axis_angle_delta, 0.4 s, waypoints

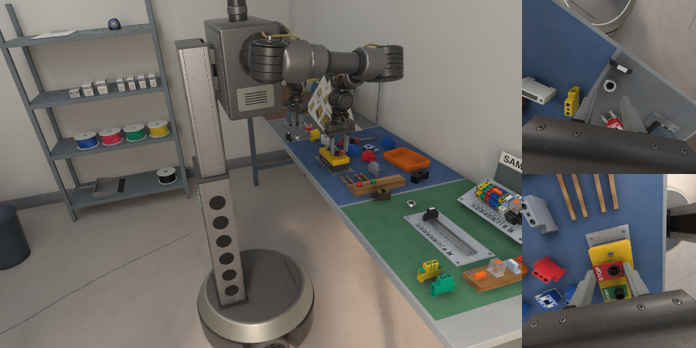R 405 -28 78, 0 0 -100, -100 0 0, 49. L 356 319 76, 0 0 -100, -34 94 0, 41. Base. Camera -192 -1201 698, 19 86 -48, 96 -26 -8

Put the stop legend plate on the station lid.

right position: 0.0 -0.1 -1.0; rotation: 0.91 0.24 -0.35 0.2; gripper: 3.9
left position: 0.0 0.0 0.0
base: 0.0 0.0 0.0
